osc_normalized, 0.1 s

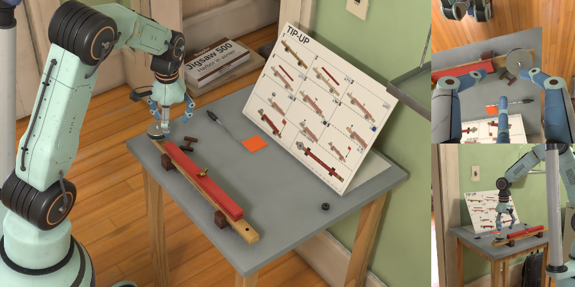R 326 261 121, 0 0 -100, 44 90 0, 65, tips 0 -41 146, 35 21 147, -35 20 147. Base. Camera 1 -1025 1274, 24 69 -68, 94 -33 0

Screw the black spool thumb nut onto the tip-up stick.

[0.102, -0.104, 0.000, 0.003, 0.002, 0.037, 0.38, 0.000, 0.013, 0.000, -0.014, -0.006, 0.000, 0.011, -0.006, 0.000, 0.000, 0.000, 0.000]
